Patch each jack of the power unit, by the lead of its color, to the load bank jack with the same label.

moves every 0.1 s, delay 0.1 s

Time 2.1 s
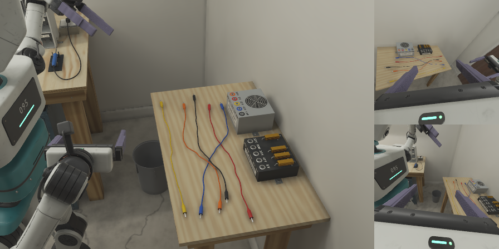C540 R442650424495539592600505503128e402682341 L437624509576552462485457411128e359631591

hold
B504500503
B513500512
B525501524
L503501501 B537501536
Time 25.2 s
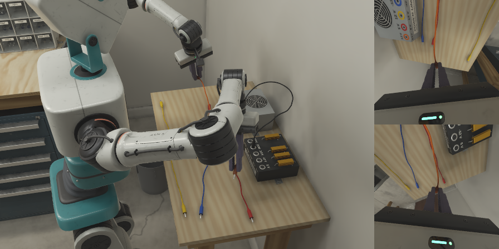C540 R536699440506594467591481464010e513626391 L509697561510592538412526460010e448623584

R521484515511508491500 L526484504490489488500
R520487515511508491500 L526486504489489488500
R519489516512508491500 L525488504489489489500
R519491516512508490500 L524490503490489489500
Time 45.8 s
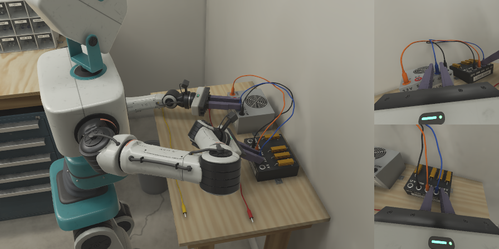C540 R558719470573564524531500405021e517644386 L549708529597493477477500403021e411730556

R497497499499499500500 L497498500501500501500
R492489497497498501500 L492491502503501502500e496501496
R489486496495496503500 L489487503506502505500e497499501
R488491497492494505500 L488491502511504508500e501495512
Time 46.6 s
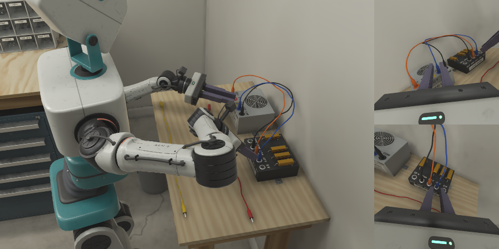C540 R552714468563575521545488411021e514635384 L542704531594516470468518407021e412727563

R494500492490492506500e497501494 L493501505514505511500e517481526
R496501491489492507500 L494500505514505511500e519477527
R498500490489492507500 L494501506514505511500e521474528
R499500490489492506500 L495501508514505511500e522474524
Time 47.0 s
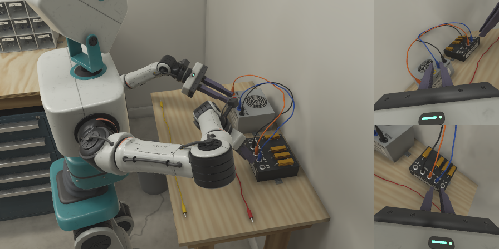C540 R549714464553583516557479420021e512633382 L539704533587538470457531415021e419719575

R499501488489492506500 L495501508515505511500
R500500487489492507500 L495500508514505511500
R500500486489492507500 L495501508514504511500
R499501486490492506500 L495501509514504511500
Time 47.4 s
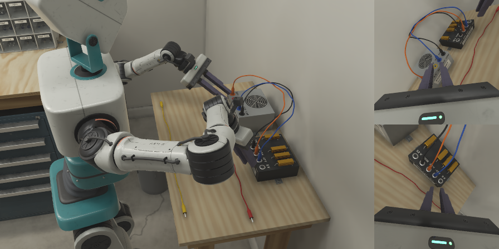C540 R549714459543590507568473432021e511631383 L536704536577558474446540426021e428708583

R499501485490492506500 L494502509514505511500
R499501484489492506500 L494502509514505511500
R499501484489492506500 L494502510515505511500
R499502484489492507500 L493503510515505511500
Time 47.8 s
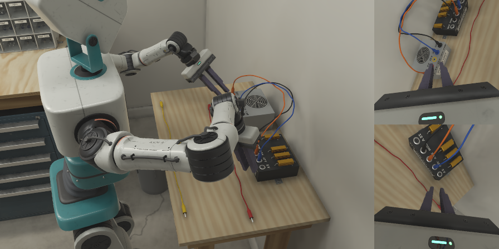C540 R549715452534594497579470446021e511629383 L534705540565575484434544440021e438698586

R499502483489492507500 L493503510514505511500
R499502483489492506500 L493504511514505511500
R499502483489492506500 L493504510514505511500
R499503483489492506500e504505504 L492505510514504511500e514474502
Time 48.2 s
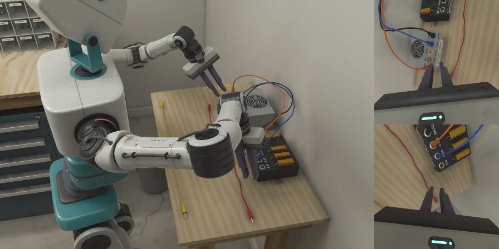C540 R548715445526595485587470462021e512629385 L531706545550586497422544455021e446690586

R499503483489493506500e505507504 L493505510514504511500e512467506
R499503483489493506500 L493505511514505511500e511467504
R498503484489492506500 L492506511514505511500e511468501
R498504484490492507500 L493507510514504511500e511470499
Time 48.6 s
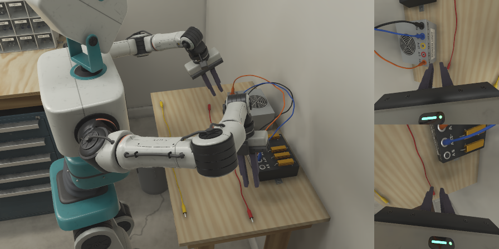C540 R548717437519594472594474477021e513630387 L527709550535593513412538470021e452677587

R499504485490492507500 L493508510514505511500e512471496
R499504485489492506500 L493508509514505511500e512472494
R499504486489492506500 L494508509514505510500e513475490
R499505487489492506500 L494509508514505510500e514475488
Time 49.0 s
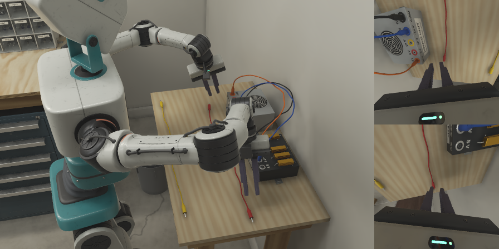C540 R547718431515591461598480491021e515631391 L525712553523593529406529482021e457664586

R499506488489492506500e503503507 L494511507514505511500e515476485
R499507489489492506500e505505512 L495512507514504511500e516480481
R500506492489492506500 L496512505514504511500e516481479
R499508493489492507500 L496514504514505511500e518484474
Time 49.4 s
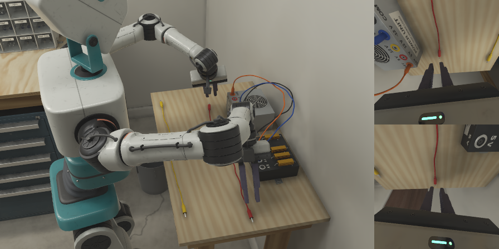C540 R547721426512584448599489506021e517632396 L522716557511587548401515494021e464654579

R499509495491493506500 L498516503512505509500e516489475
R499509497494495504500 L499518501509503507500e513494478
R499507499496497502500 L499515500505502504500e508498486
R500504500 L500507500502501501500e503499494
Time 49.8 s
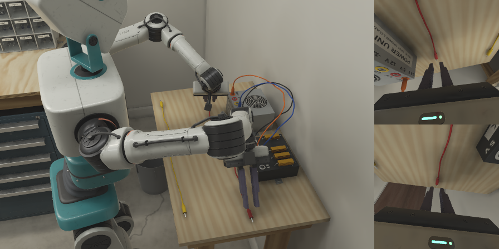C540 R546725423511577437599500517021e520634403 L521724558502577564400501502021e471649569

hold
hold
hold
hold
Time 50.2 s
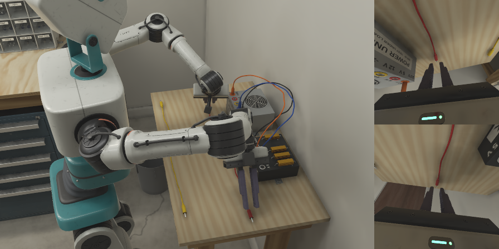C540 R546725423511577437598500518021e520635404 L521725558502577564400500503021e472649567

hold
L500502500
hold
hold
hold
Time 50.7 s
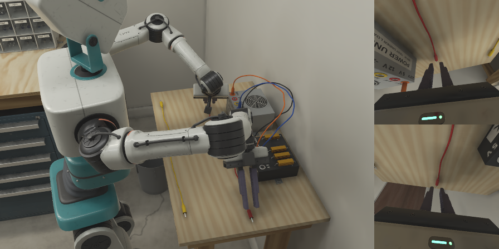C540 R546725423511577437598500518021e520635404 L521725558502577564400500503021e472649567

R500507500500500500503 L500506500500500500503
R500513500 L500513500
R500515500 L500516500
R500514500e503511500 L500513500
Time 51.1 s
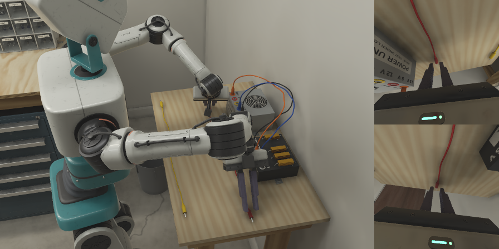C540 R546729423511577437598500518023e521637405 L521729558502577564400500502021e472650567

R500511500500499500500e503513498 L500510499
R500507500e502511497 L500507499
R500503500
R500501500
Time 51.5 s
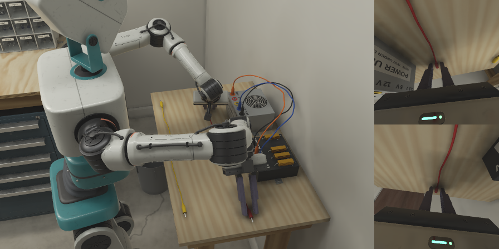C540 R546733423512577437598500518023e522642404 L521733558502577564400500503024e473653566

hold
hold
R500501500500500500476 L500501500500500500476
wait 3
L501500501500500500500
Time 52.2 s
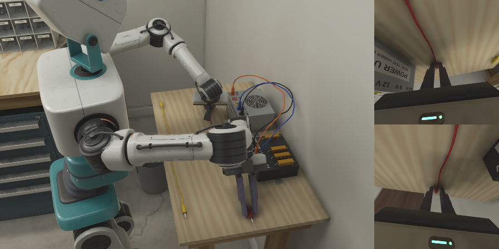C540 R546733423512576437598500518011e522642404 L521733558502577564400500502011e473653566

hold
R501496500 L501496500
R501488500501501500500 L500487500499499499500
R500477501504503498500 L500475499497497497500
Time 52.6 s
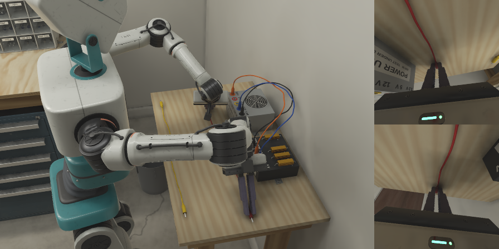C540 R546733424512576437598500518010e522642404 L521733558502577564400500502010e473653566

R500466502507506495500 L501464499494493494500
R501461503510508494500 L502458498491490491500
R503461505512509493500 L504458498490489490500
R504464507512510493500 L506461499490489490500
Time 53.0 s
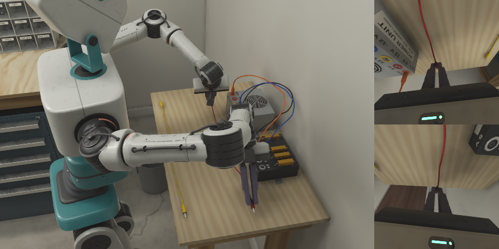C540 R547719424512582444599492510010e518635396 L521718558503582558401509493010e469645571

R506468508512510493500 L508465499489489490500
R507472509513510492500 L509470499489489489500
R507474510513510492500 L509473500490489489500
R507477510512510493500e490492487 L509476500490489489500
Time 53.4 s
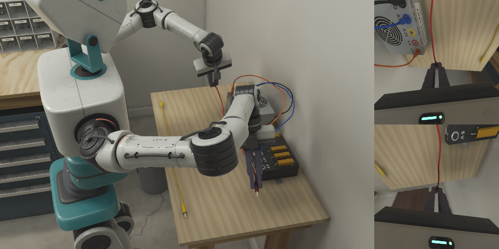C540 R549705428515590459598481493010e513630386 L525702557508589544406522474010e463638577

R509480511512510493500 L510479500489489489500
R509483512513510492500 L510482500489489489500
R508486512513510492500 L510484500489489489500
R507488512513509492500 L510487499490489489500
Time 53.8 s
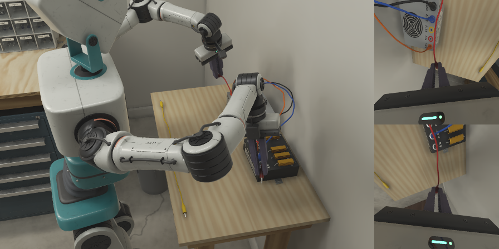C540 R553696433520595475593473473010e509628381 L529693557517593532417531454010e458636582

R507490512513509492500 L510489500490489489500
R507492512513510492500 L510492499489489489500
R507494513513510493500 L509494499489489489500
R506496513513509493500 L508496499489489489500
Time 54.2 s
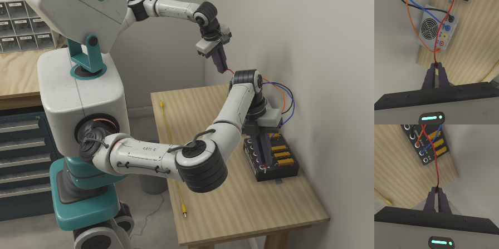C540 R556691438529595490584470454010e506629376 L533688557529594520432535435010e453637586

R504498513513509492500 L507498498489489489500
R503499513513510492500 L506499497489489489500
R502500514513510492500 L505500495489489489500
R500500515513510492500 L504500493489489489500
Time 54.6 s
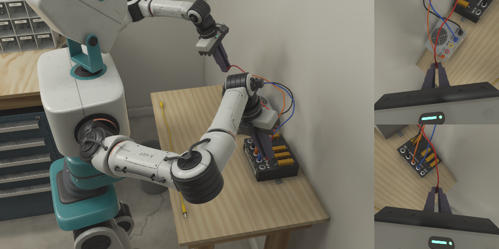C540 R558690444539592504572472437010e504631371 L536687556542590511450533420010e448640591

R499500515513510493500e496502494 L503500492489489489500
R498502515512509493500 L502501492489489489500
R498506515512509492500 L502504491489489490500
R497511515513510492500 L502508490489489490500
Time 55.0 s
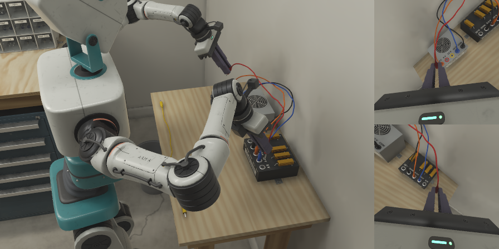C540 R557690451551585514559478422010e503633369 L538687553555583505470525408010e443645596

R498515515513510493500 L502511489490489489500
R498518514513510493500 L502514489490489489500
R498522513513510492500 L503517490489489489500
R501526511513509493500 L505520491489490490500
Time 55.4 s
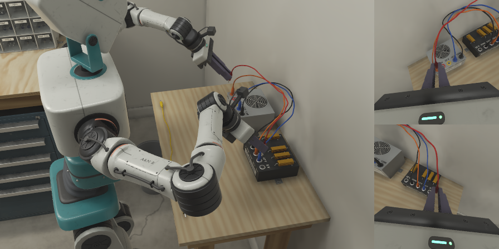C540 R556696457563575521544488411010e505637369 L539691548567574503490513401010e440651598

R505529510511508494500 L508523493491491491500
R507528508508505495500e511513511 L510521496494494494500e505515499
R509523506e508508509 L510517498497497497500e506508498
R508514503 L508511500
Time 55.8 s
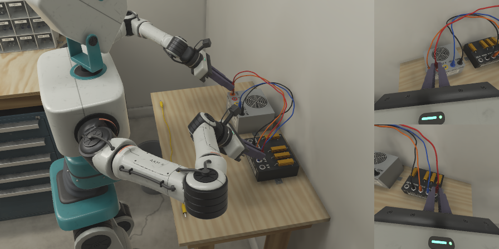C540 R558708462572565525533499405010e509644373 L542700545576565503504501400010e440659598

R504506501
hold
R500499500500501500500
hold
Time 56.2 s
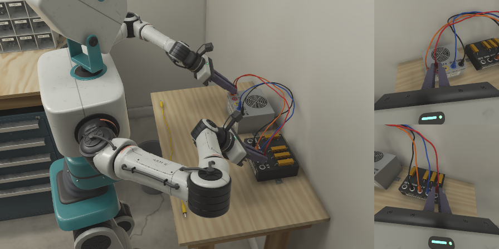C540 R560712462572564525533500405010e511646374 L544703545577564503505500400010e441660598

R500500500
L500500500
hold
hold
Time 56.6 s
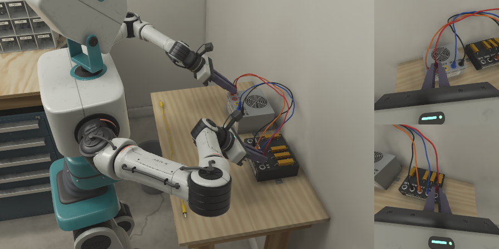C540 R560712462573564524532500405010e511646374 L544703545577564503505500400010e441660598

hold
R499503499 L500504500
R499506498 L500507500
R499508499500500499500 L500508500
R500508500 L500508500
